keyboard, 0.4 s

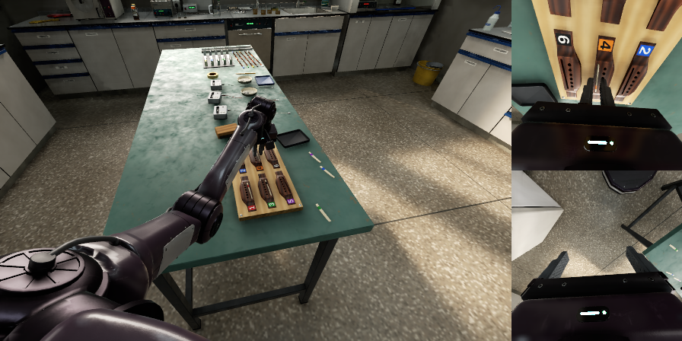R 485 279 81, 0 100 0, -87 0 49, 110. L 6 522 652, -6 96 26, -97 0 -24, 12. Camera 569, 0 69 73, 100 0 0

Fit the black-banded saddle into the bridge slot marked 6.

L> d9 r13 s43 i1
